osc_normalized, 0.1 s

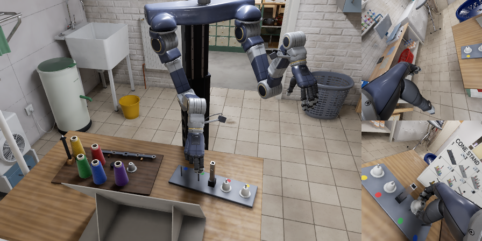R 563 -197 970, 0 0 -100, 94 -35 0, 22, tips 15 28 124, 24 66 125, 6 65 125, -10 43 56, -22 41 51. L 514 234 1163, 0 0 -100, -100 0 0, 96, tips 15 12 123, 21 -106 124, 4 -106 125, -13 -107 122, -28 -104 102. Base. Camera 1337 -452 1756, -80 19 -57, 26 96 -4

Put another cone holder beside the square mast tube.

[0.001, -0.004, -0.009, 0.000, 0.000, 0.000, 0.85, 0.000, 0.000, 0.000, 0.000, 0.000, 0.000, 0.000, 0.000, 0.000, 0.000, 0.000, 0.000, 0.000, 0.000, 0.000, 0.000, 0.000, 0.000, 0.000, 0.000, 0.000, -1.00, 0.000, 0.000, 0.000, 0.000, 0.000, 0.000, 0.000, 0.000, 0.000, 0.000, 0.000, 0.000, 0.000, 0.000, 0.000, 0.000, 0.000, 0.000]
